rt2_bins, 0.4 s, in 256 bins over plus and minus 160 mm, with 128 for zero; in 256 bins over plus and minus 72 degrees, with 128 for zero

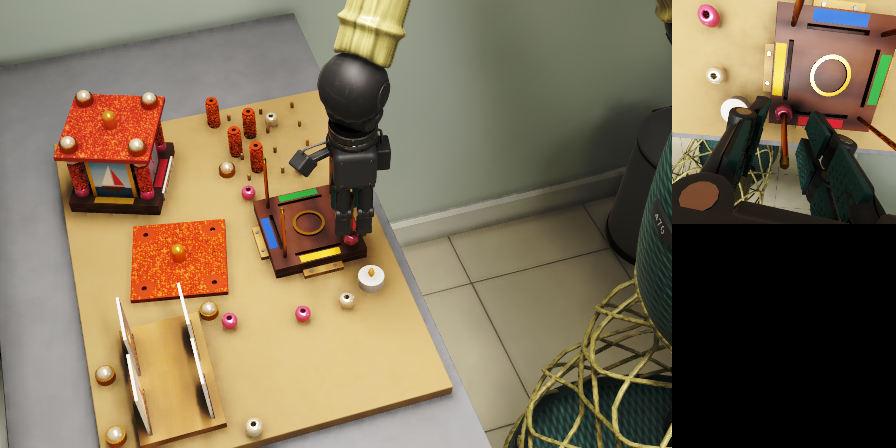R 576 -147 110, 0 0 -100, 0 -100 0, 38. Camera 691 693 1077, -7 -64 -76, -99 11 0

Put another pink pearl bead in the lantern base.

0 145 153 177 128 128 128 168
